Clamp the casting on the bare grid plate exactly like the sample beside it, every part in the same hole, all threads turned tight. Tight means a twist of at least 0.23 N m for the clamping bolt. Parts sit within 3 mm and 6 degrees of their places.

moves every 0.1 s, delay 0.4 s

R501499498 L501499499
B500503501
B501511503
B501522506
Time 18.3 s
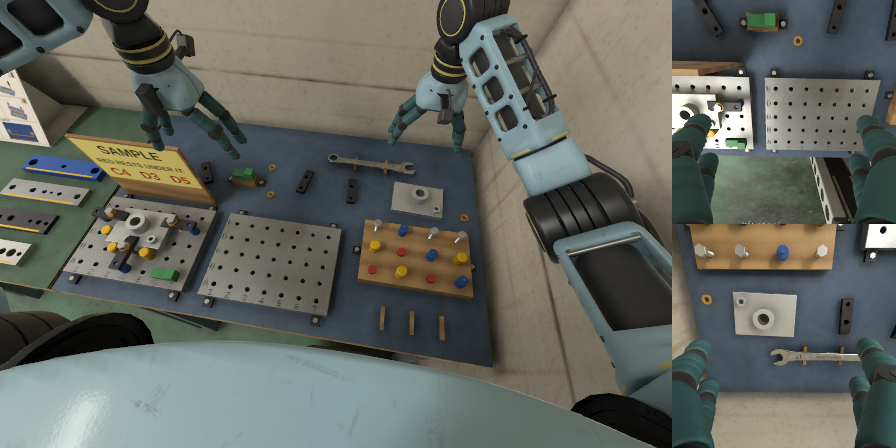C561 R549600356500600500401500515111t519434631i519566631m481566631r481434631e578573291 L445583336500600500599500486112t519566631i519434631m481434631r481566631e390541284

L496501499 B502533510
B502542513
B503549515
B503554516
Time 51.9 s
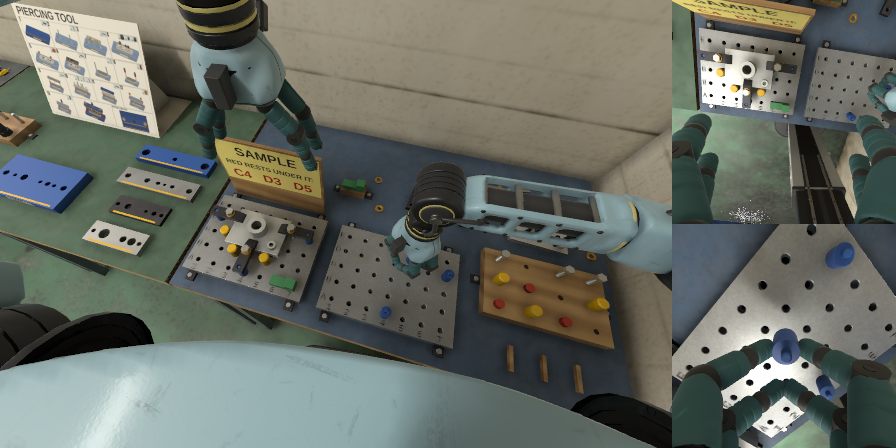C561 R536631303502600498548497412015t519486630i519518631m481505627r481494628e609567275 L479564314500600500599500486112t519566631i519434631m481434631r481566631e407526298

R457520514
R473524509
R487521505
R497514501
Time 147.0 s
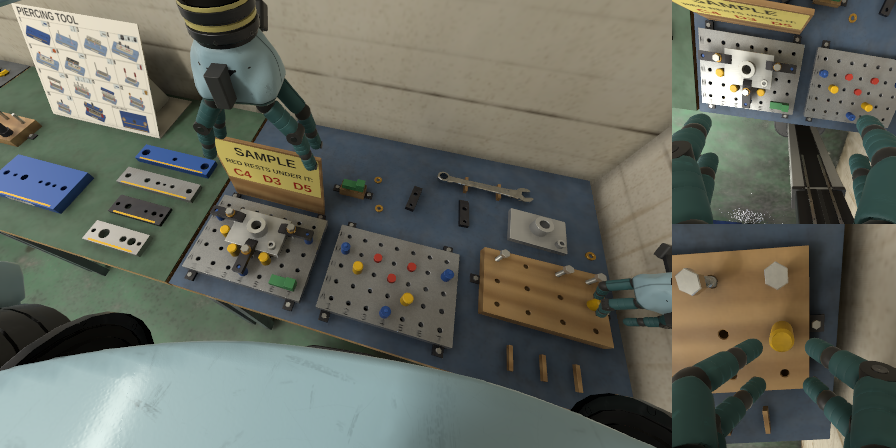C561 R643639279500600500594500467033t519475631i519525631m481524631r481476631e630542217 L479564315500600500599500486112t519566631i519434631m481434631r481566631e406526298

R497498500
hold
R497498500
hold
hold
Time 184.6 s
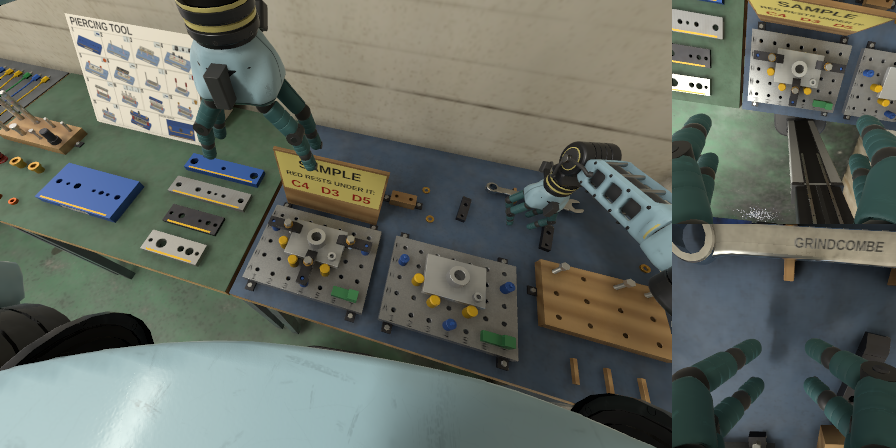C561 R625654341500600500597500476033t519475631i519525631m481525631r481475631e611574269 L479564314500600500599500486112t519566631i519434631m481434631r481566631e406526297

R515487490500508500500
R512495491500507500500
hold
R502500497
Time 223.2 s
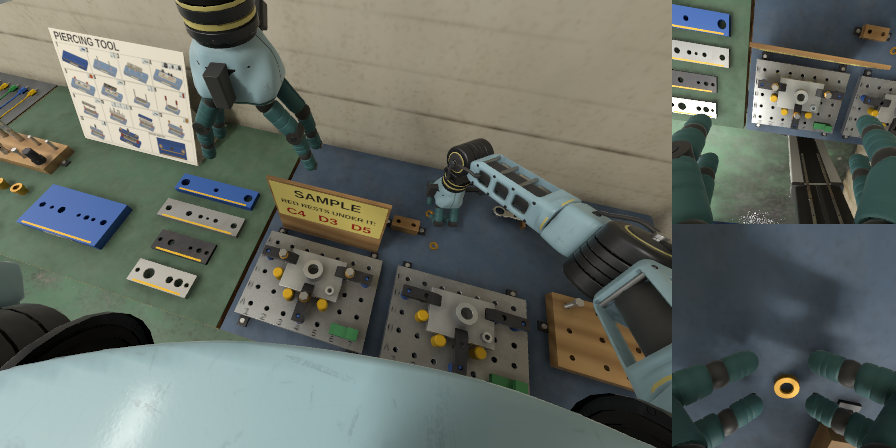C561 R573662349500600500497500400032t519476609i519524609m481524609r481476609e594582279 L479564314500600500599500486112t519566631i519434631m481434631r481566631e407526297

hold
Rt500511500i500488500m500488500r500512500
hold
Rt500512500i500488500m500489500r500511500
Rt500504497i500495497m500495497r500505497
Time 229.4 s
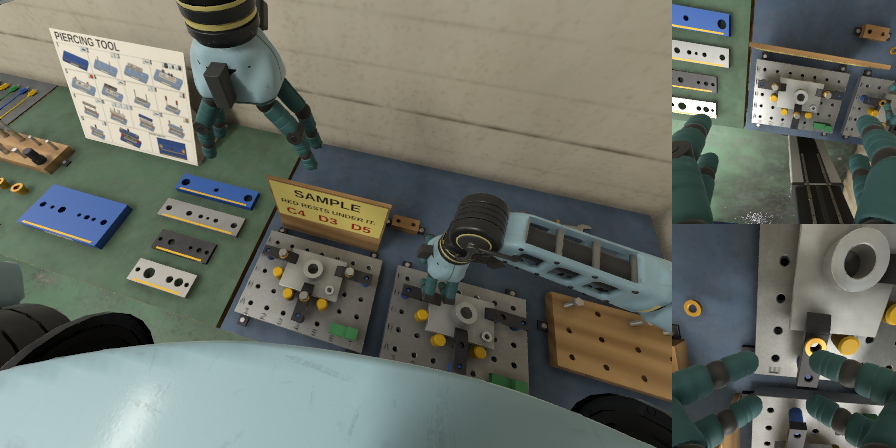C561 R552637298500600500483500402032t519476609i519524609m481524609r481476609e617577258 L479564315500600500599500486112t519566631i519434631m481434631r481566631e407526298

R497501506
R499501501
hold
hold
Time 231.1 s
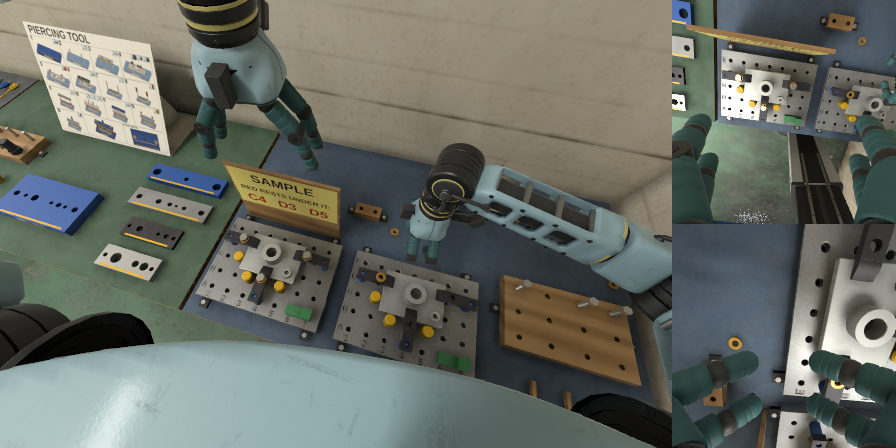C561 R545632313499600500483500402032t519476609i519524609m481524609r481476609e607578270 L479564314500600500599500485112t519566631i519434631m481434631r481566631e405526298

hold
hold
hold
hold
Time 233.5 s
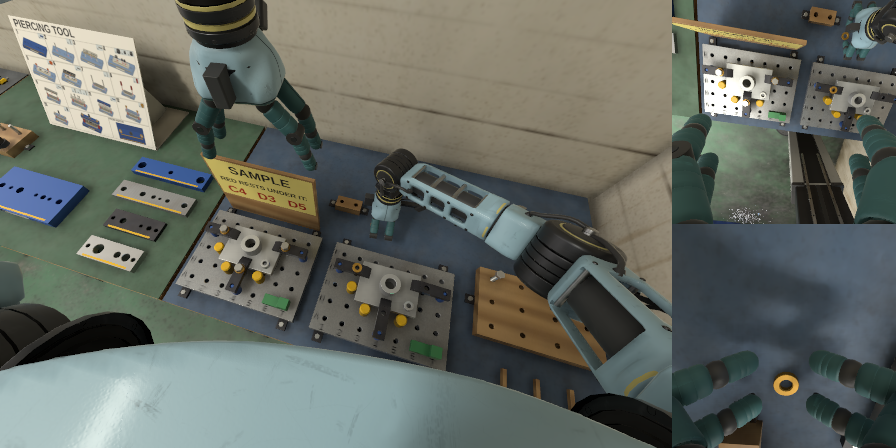C561 R533662339500600499483499402032t519476609i519524609m481524609r481476609e581587282 L479564314500600500599500486112t519566631i519434631m481434631r481566631e407526297

R502509497
R502508497
hold
hold
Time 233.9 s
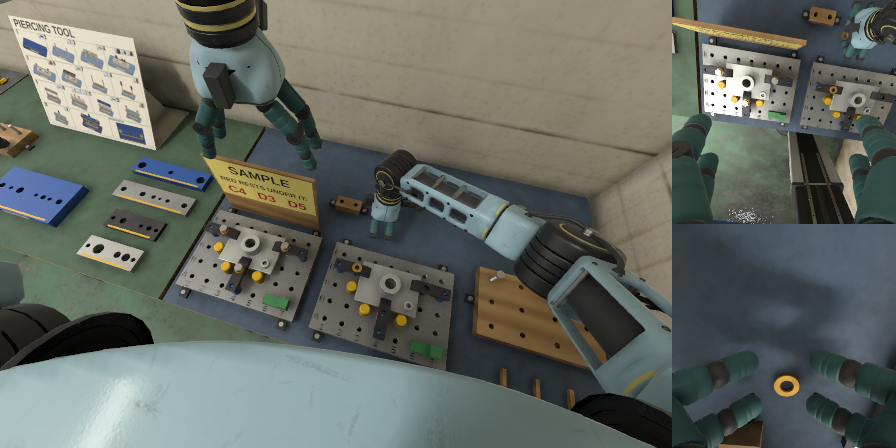C561 R533662339500600500483500402032t519476609i519524609m481524609r481476609e581587282 L479564314500600500599500486112t519566631i519434631m481434631r481566631e407526297

hold
hold
hold
R501499499
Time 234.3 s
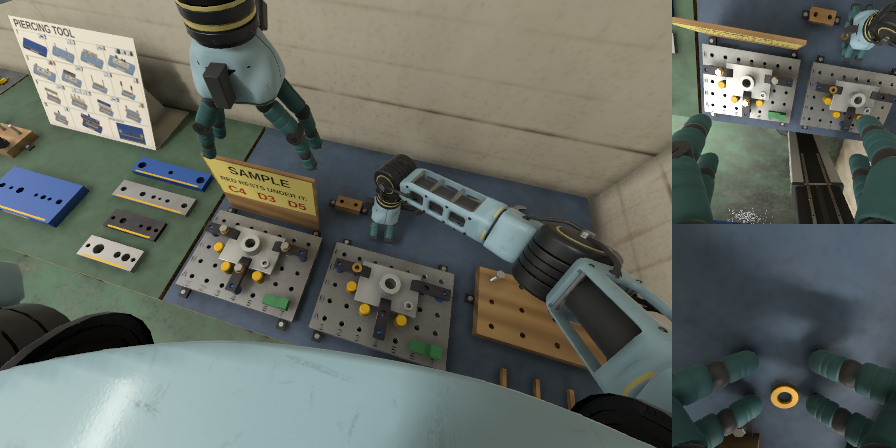C561 R534665339500600500483500402032t519476609i519524609m481524609r481476609e580588282 L479564314500600500599500486112t519566631i519434631m481434631r481566631e407526297

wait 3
Rt500512500i500488500m500488500r500512500
hold
Rt500512500i500488500m500488500r500512500
Rt500503498i500494497m500495497r500505497
Rt500501498m500497497r500503497
Rt500503498i500495497m500494497r500506497
Ri500495498m500493497r500507497
Rt500504499m500492497r500508497
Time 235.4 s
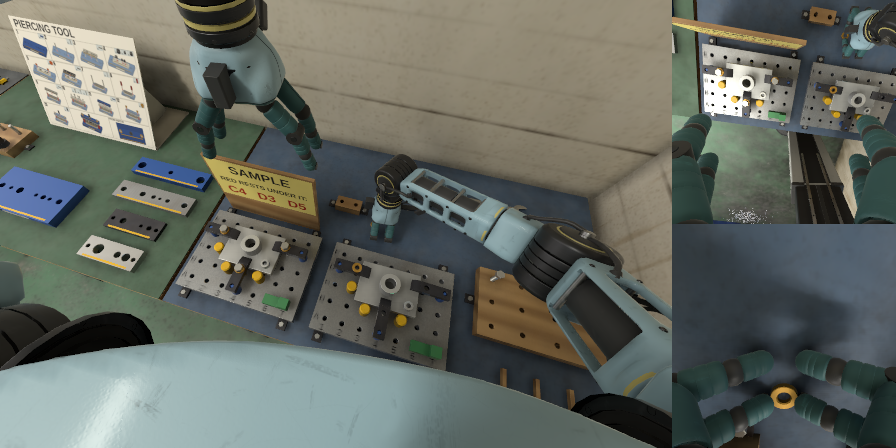C561 R534664339500600500483500402011t519487609i519514610m481514610r481486610e581588282 L479564314500600500599500486112t519566631i519434631m481434631r481566631e407526297

Rt500502499i500497499m500492496r500508496
Rt500502499i500498499m500491495r500509495
Rt500498502i500504503m500497499r500503499
Rr500504499
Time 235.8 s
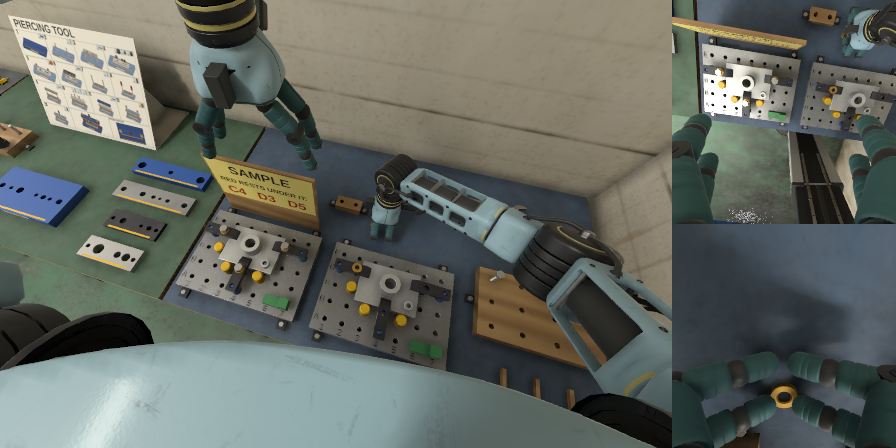C561 R534664339500600500483500402003t519490607i519509607m481514609r481486609e581588282 L479564314500600500599500486112t519566631i519434631m481434631r481566631e407526297

R501495498m500496499
R502486496m500495499r500505499
R506478487
R513474474m500494498r500506498
R520475461r500506497
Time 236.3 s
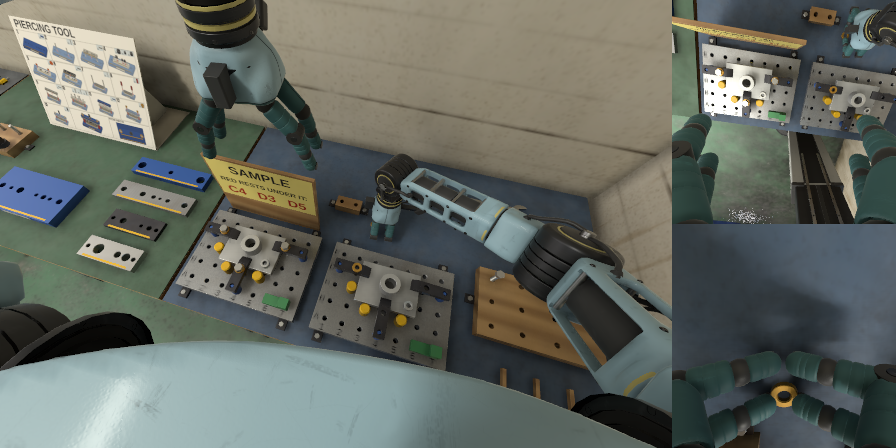C561 R534664339500600500483500402003t519490608i519510608m481514610r481486610e581588282 L479564314500600500599500486112t519566631i519434631m481434631r481566631e407526298

R524478452m500494496r500507496
R526481448m500493495
R527483446r500508495
R527484446m500492495r500508494
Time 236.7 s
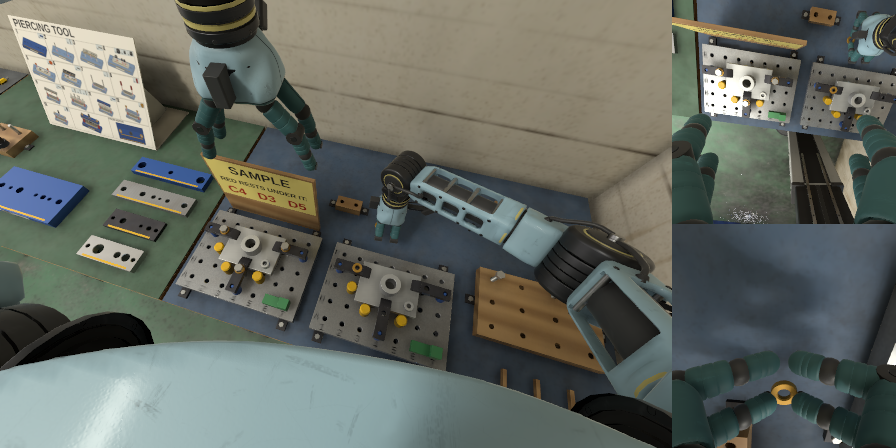C561 R537657333500600501483501402005t519490609i519511609m481513611r481487611e588586280 L479564314500600500599500486112t519566631i519434631m481434631r481566631e407526297

R527485446m500492494
R526486447r500509493
R524489450m500491493
R520495457r500510492
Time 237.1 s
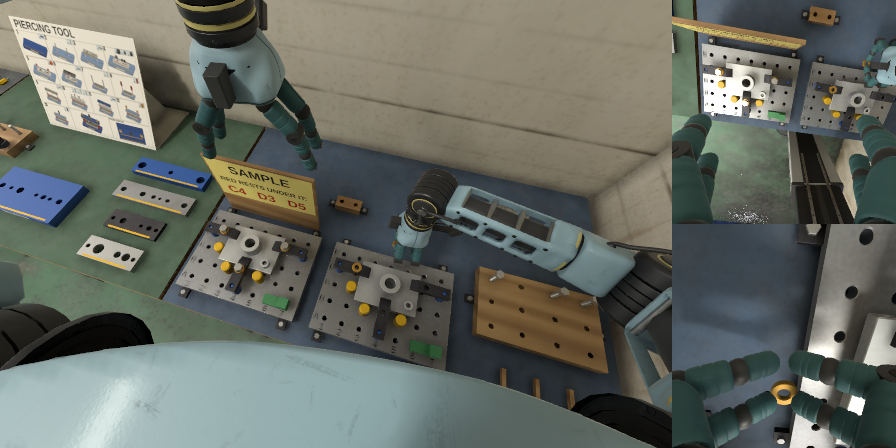C561 R545650316500600501483501402005t519490609i519511609m481513611r481487611e604584270 L479564314500600500599500486112t519566631i519434631m481434631r481566631e407526298

R515501468m500490492
R509505481r500510492
R505504491m500489491
Rr500511491
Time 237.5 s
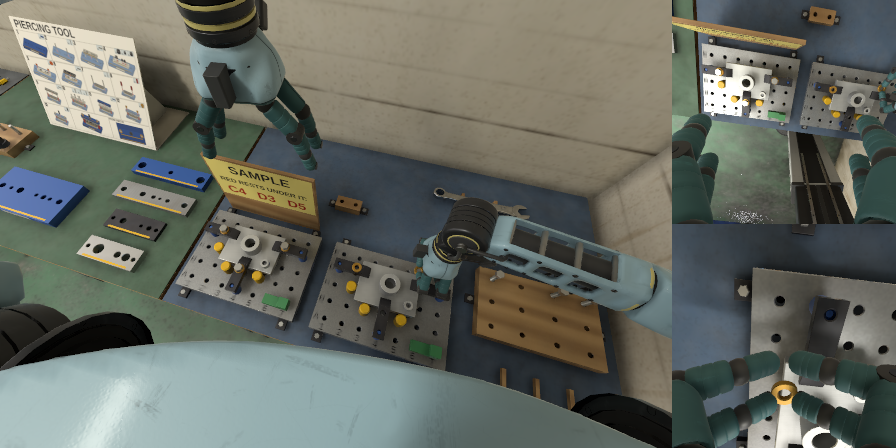C561 R554645298500600501483501402005t519490609i519511609m481513611r481487611e617580257 L479564315500600500599500486112t519566631i519434631m481434631r481566631e407526298

Rm500488491
Rm500488490
Rr500512490
R499501499m500487489
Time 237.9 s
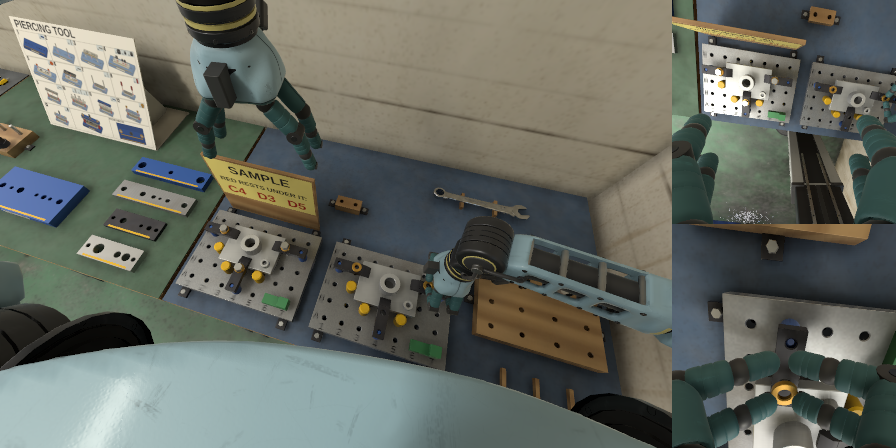C561 R558647291500600500483500402005t519490609i519511609m481513611r481487611e621577251 L479564315500600500599500486112t519566631i519434631m481434631r481566631e407526298

R498503499
R498505499r500513489
R499506499m500486488
R499505499r500514488
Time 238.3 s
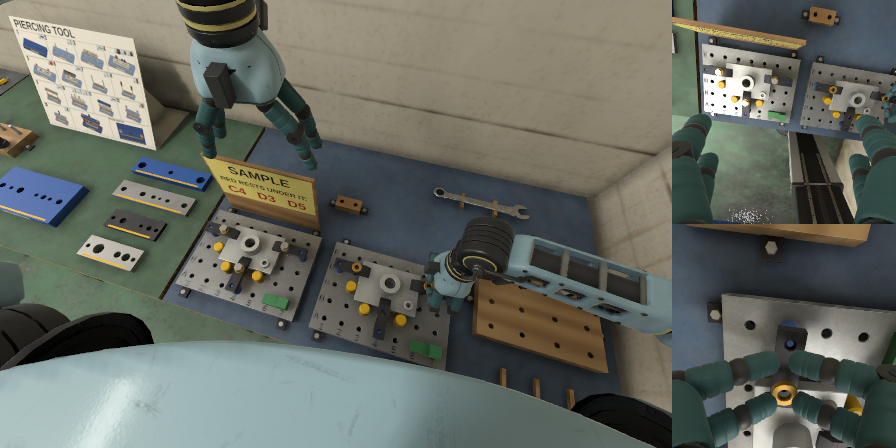C561 R558647291500600500483500402005t519490609i519511609m481513611r481487610e621577250 L479564315500600500599500486112t519566631i519434631m481434631r481566631e407526298

hold
Rm500485487r500515488
hold
Rm500484487r500515487
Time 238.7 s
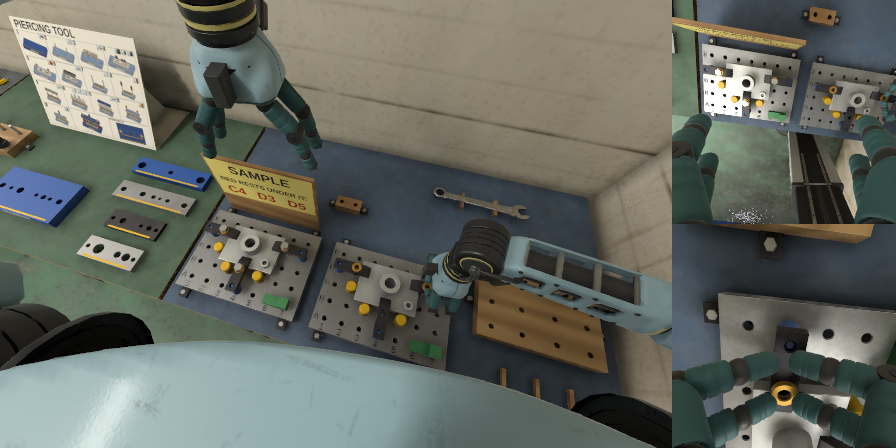C561 R558649291500600500483500402005t519490609i519511609m481513610r481487610e621578251 L479564315500600500599500486112t519566631i519434631m481434631r481566631e407526298

hold
Rm500484486r500516486
Rm500483486
Rm500483485r500517485
hold
R499500499
Rm500482484r500518484
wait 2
Rt500487500i500512500m500493487r500507487
Rt500486500i500513500m500495487r500505487
Rm500497488r500503488
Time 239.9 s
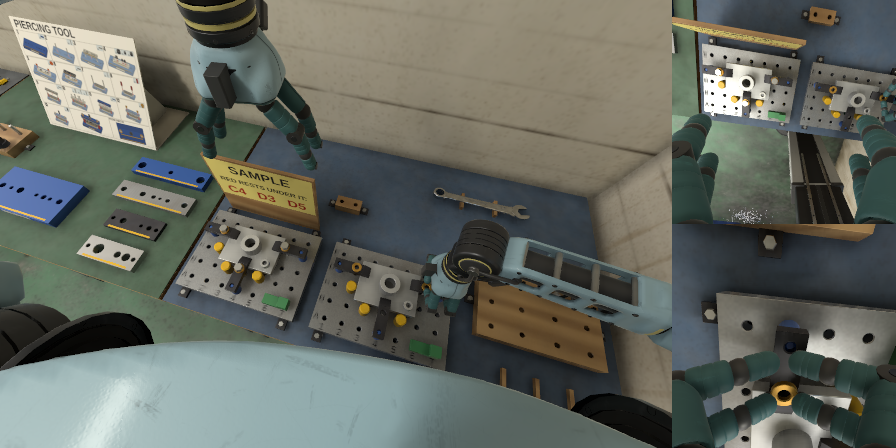C561 R557649291500600500483500402005t519490609i519511609m481513610r481487610e620578251 L479564315500600500599500486112t519566631i519434631m481434631r481566631e407526298

R500500499i500506500m500498492r500501492
Rm500500495r500500496
Rm500501498r500499498
R504495500500497500500m500506503r500494503
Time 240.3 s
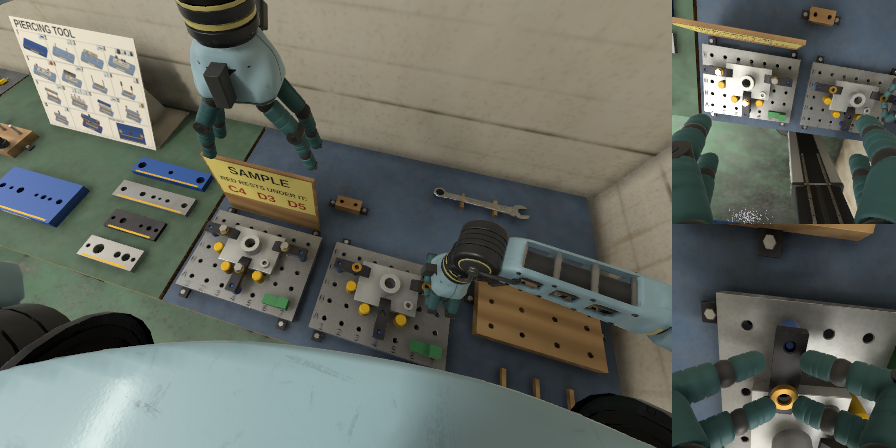C561 R557649291500600500483500402025t519479609i519520609m481514605r481486605e620578251 L479564315500600500599500486112t519566631i519434631m481434631r481566631e407526298

R510488501500493500500m500508505r500492505
R524485504500484500500m500507505r500493505
R541488508500473500500m500505504r500495504
R555494511500464500500m500503502
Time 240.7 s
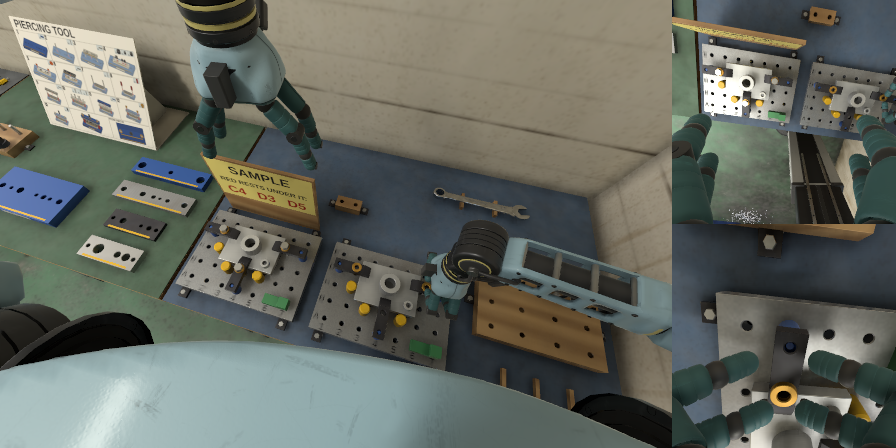C561 R557649291500600500483500401032t519476609i519524609m481516603r481484603e620578251 L479564315500600500599500486112t519566631i519434631m481434631r481566631e407526298

R562500512500459500500
R563503512500457500500
R563504512501456499500
R562504512501456499500
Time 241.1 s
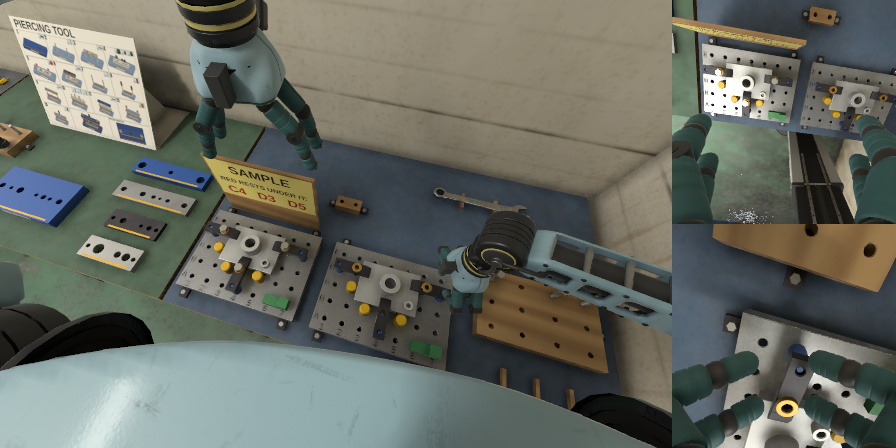C561 R568645293500600500506500400032t519476609i519524609m481523608r481477608e624573247 L479564315500600500599500486112t519566631i519434631m481434631r481566631e407526298

R561504511501456499500
R560505510500456500500
R559505510500456500500
R559504509501456499500
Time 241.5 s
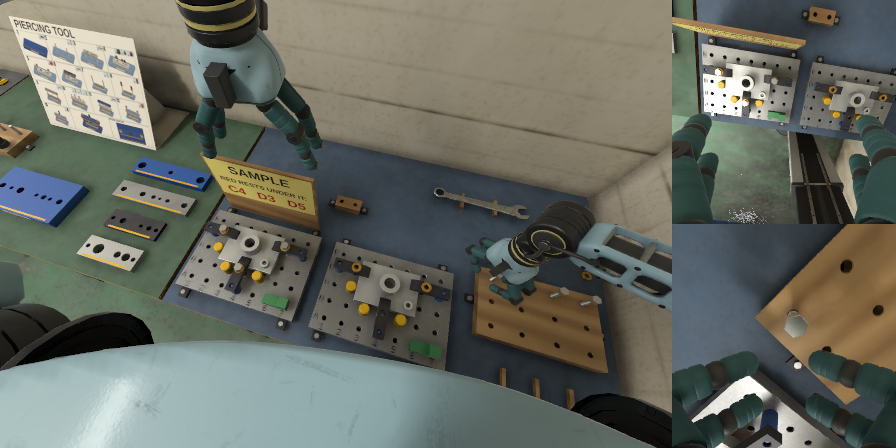C561 R590646298500600500556500417032t519476609i519524609m481524609r481476609e628564239 L479564315500600500599500486112t519566631i519434631m481434631r481566631e406526298

R559504508501455499500
R559504507501455499500
R558504506501456499500
R557505505501456499500
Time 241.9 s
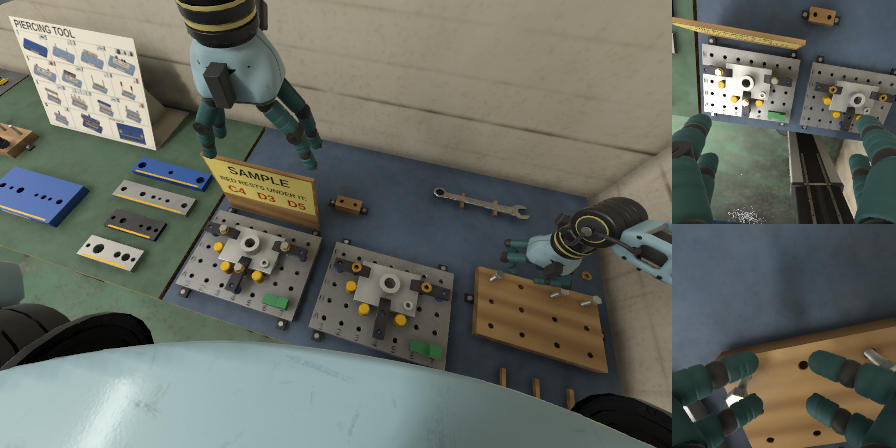C561 R612648302499600499591500458032t519476609i519524609m481524609r481476609e629561236 L479564315500600500599500486112t519566631i519434631m481434631r481566631e406526298

R557507504500456499500
R553513504500459499500
R546521503500465499500e492515525
R533525501501474499500
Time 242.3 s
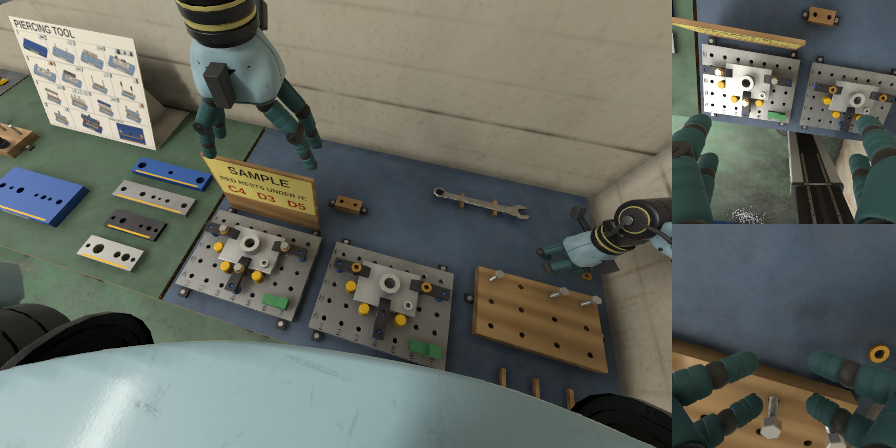C561 R633650305499600500599501512032t519476609i519524609m481524609r481476609e629561236 L479564315500600500599500486112t519566631i519434631m481434631r481566631e406526298

R519524500501484499500
R508518499
R501510499
hold
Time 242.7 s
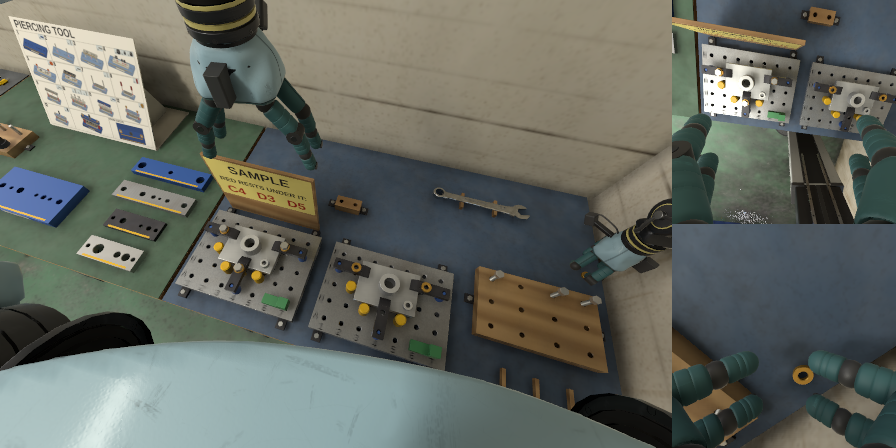C561 R652656307499600500583501556032t519476609i519524609m481524609r481476609e627565242 L479564315500600500599500486112t519566631i519434631m481434631r481566631e406526298

hold
R498500499500500499500
hold
hold
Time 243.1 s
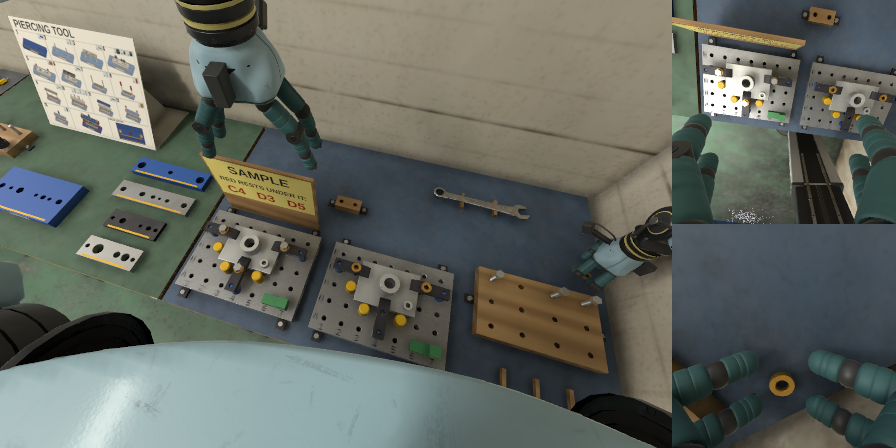C561 R656662307499600500577500564032t519476609i519524609m481524609r481476609e625569247 L479564314500600500599500486112t519566631i519434631m481434631r481566631e406526298

hold
hold
R499498500
R498497500
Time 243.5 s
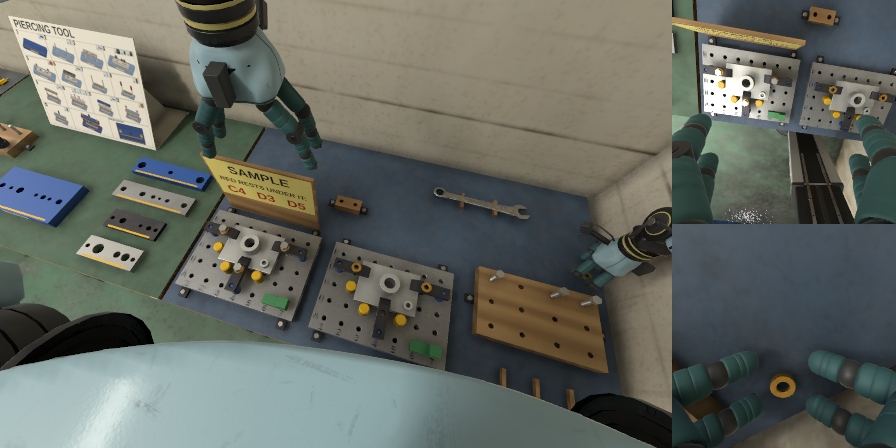C561 R655662307500600500577500564032t519476609i519524609m481524609r481476609e625569247 L479564315500600500599500486112t519566631i519434631m481434631r481566631e406526298

hold
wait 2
R498504499
R497509499
R497508499
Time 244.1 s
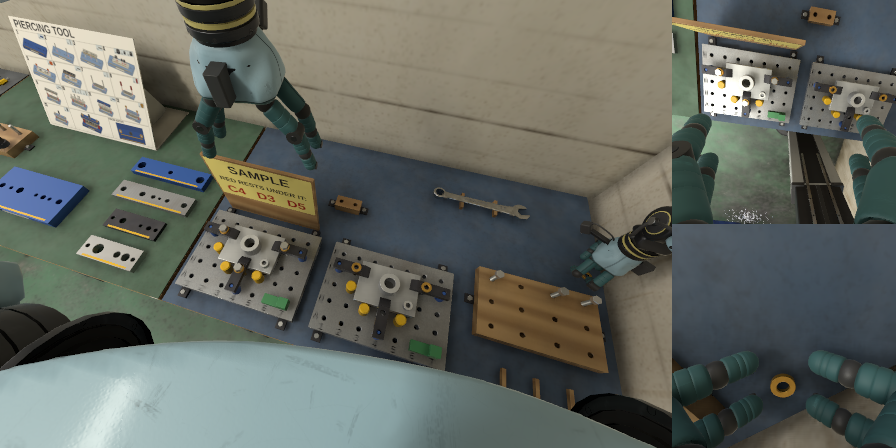C561 R655661307500600500577500564032t519476609i519524609m481524609r481476609e625569247 L479564315500600500599500486112t519566631i519434631m481434631r481566631e406526298

R498504499
hold
hold
hold
Rt500512500i500488500m500488500r500512500
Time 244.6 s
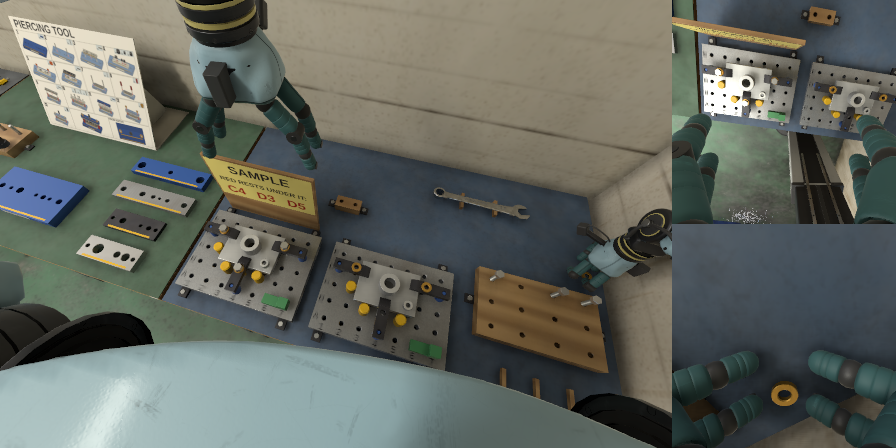C561 R655664307500600500577500564032t519476609i519524609m481524609r481476609e624570248 L479564315500600500599500486112t519566631i519434631m481434631r481566631e406526298

hold
Rt500511500i500488500m500488500r500511500
Rt500503498i500495497m500495497r500505497
R499499499t500503498i500495497m500495497r500505497
Rt500503498i500495497m500494496r500506496
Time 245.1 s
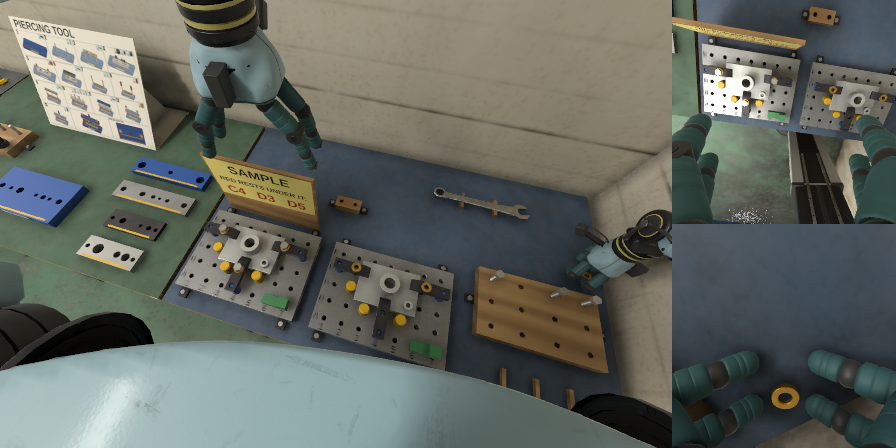C561 R655664307500600500577500564028t519478609i519522609m481522609r481478609e624570248 L479564315500600500599500486112t519566631i519434631m481434631r481566631e406526298

Rr500507497
Rt500502499m500493496r500507496
Rt500502499i500498499m500492496r500508496
Ri500498498m500491495r500508495
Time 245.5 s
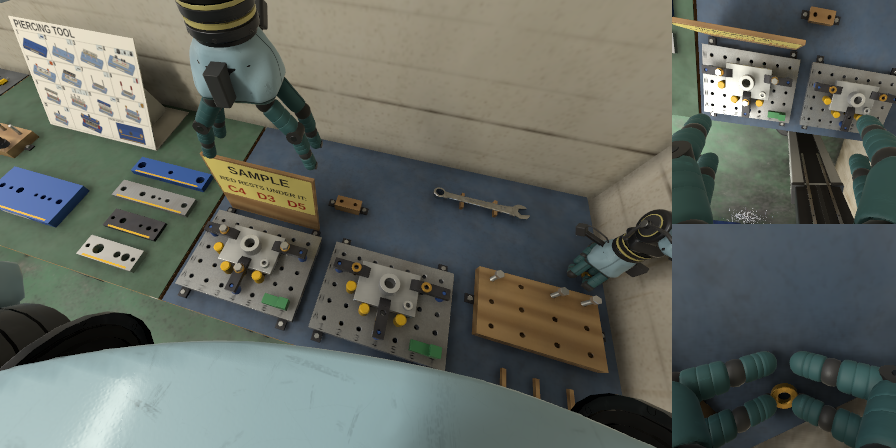C561 R655664307500600500577500564007t519488608i519511607m481514609r481487609e624570248 L479564315500600500599500486112t519566631i519434631m481434631r481566631e406526298

Ri500498498r500509494
Ri500499499r500508495
Rt500497503i500504504m500497500r500503500
Rm500496500
Rr500504500
Rm500495499
R499495499r500505499
R498485499m500494498r500505498
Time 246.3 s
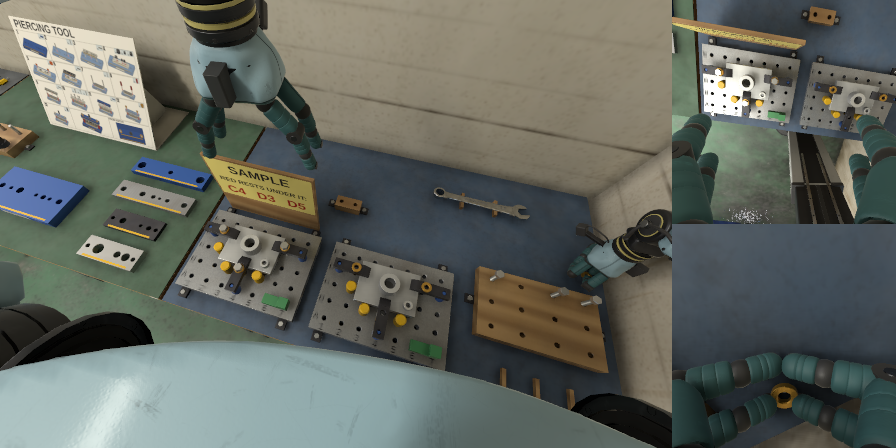C561 R655664307500600500577500564000t519491607i519507605m481513609r481487609e624570248 L479564315500600500599500486112t519566631i519434631m481434631r481566631e406526298

R493471498500498500500r500506497
R484458496500496500500m500494496
R470457492500492500500m500493496r500507496
R454465489500488501500m500493495r500507495
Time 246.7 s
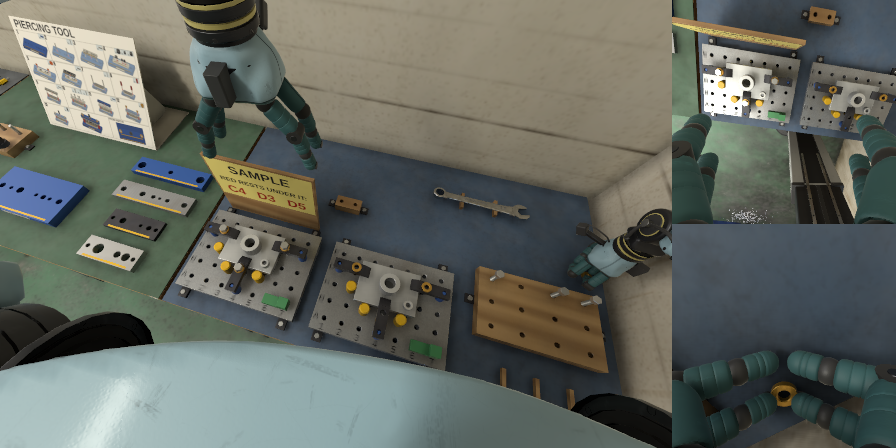C561 R655663307500600500577500564005t519489609i519510609m481513611r481487611e625570248 L479564315500600500599500486112t519566631i519434631m481434631r481566631e406526298

R443478487500485501500
R437488486499483501500m500492494r500508494
R435494485499483501500
R434497485499482501500m500492493r500509493
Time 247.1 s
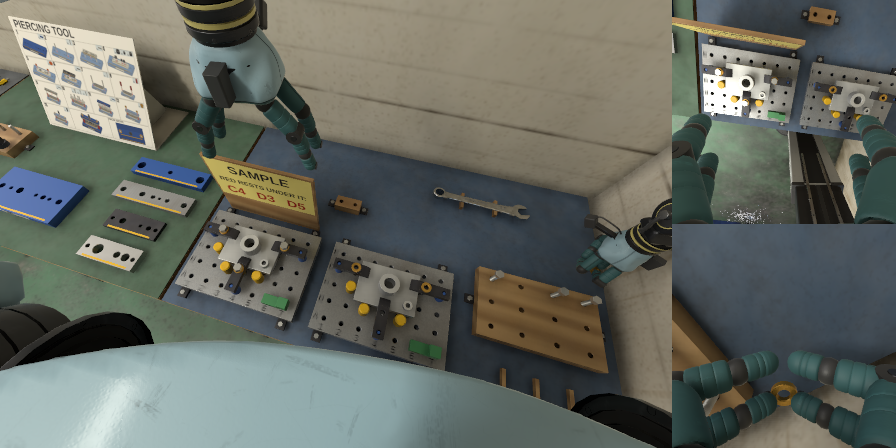C561 R648650306501600500572499569005t519489609i519510609m481513611r481487611e628562240 L479564314500600500599500486112t519566631i519434631m481434631r481566631e406526298

R434497485499482501500m500491493
R434498484499482501500m500491492
R435497484500483501500m500490492r500509492
R435498484500483501500r500510492
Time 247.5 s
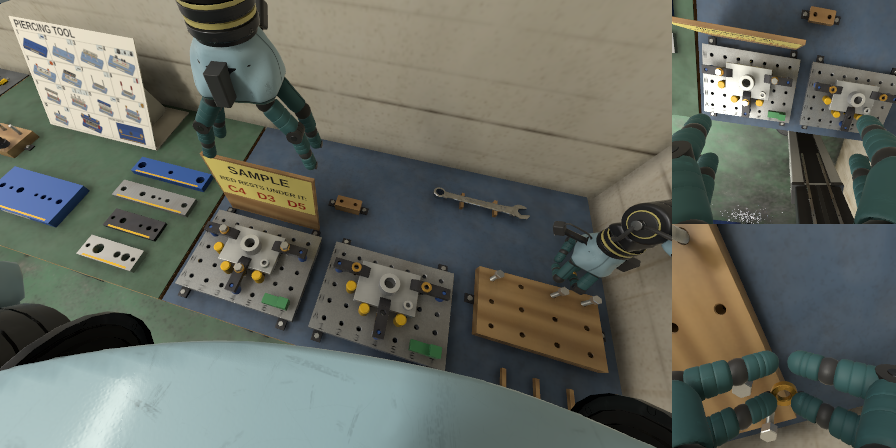C561 R626646301501600500557499582005t519489609i519510609m481513611r481487611e630557232 L479564315500600500599500486112t519566631i519434631m481434631r481566631e407526298

R435498485500483501500m500490492
R435498485499482501500r500511491
R436497485499482501500m500489491
R436497484500482501500r500512491e492518526
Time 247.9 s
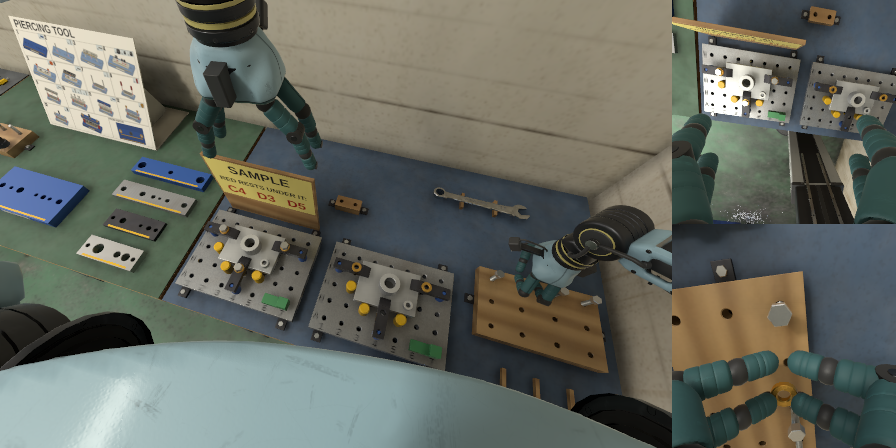C561 R603645296501600500538499593005t519489609i519510609m481513610r481487611e630557231 L479564315500600500599500486112t519566631i519434631m481434631r481566631e407526298

R436498484500483501500m500488491r500512490
R437498484500483500500
R437498484500483500500m500488490r500513490
R437497485500483500500m500487490
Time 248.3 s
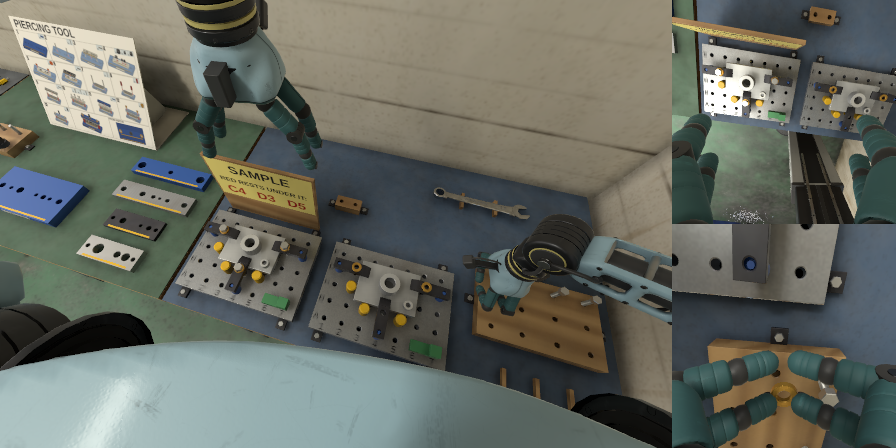C561 R580644290501600500516500599005t519489609i519510609m481513610r481487610e629562236 L479564315500600500599500486112t519566631i519434631m481434631r481566631e407526298

R437497485500483501500r500514489
R438497485500482501500m500487489
R440499484500483501500m500486489
R443501485500484500500r500515488
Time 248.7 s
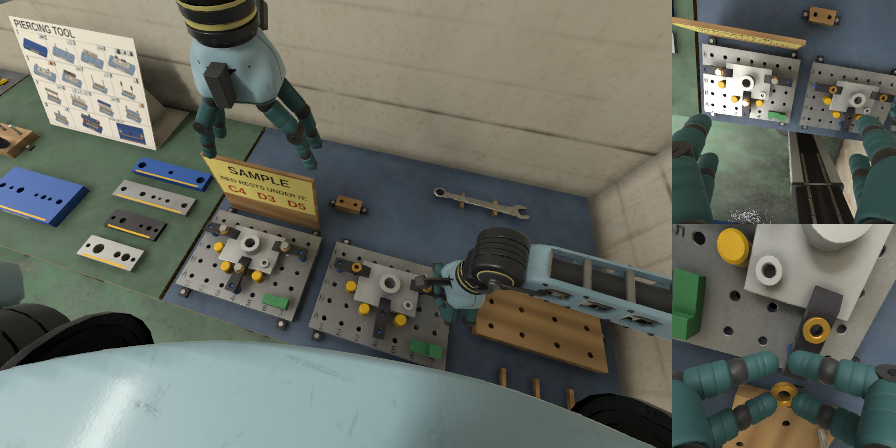C561 R558644285501600500495500600005t519489609i519510609m481513610r481487610e624571248 L479564315500600500599500486112t519566631i519434631m481434631r481566631e407526298

R452505487500487500500m500486488
R465508491500490501500m500485488r500515487
R480509494500494501500r500516487
R491506497m500485487
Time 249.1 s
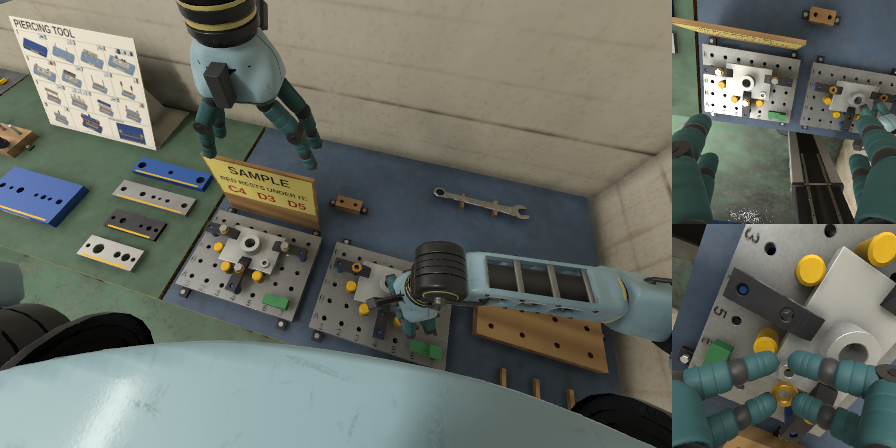C561 R536643280500600500474500596005t519489609i519510609m481513610r481487610e612582262 L479564315500600500599500486112t519566631i519434631m481434631r481566631e407526298

R498502498m500484487r500516486
Rr500517486
Rm500484486
Rm500483486r500517485
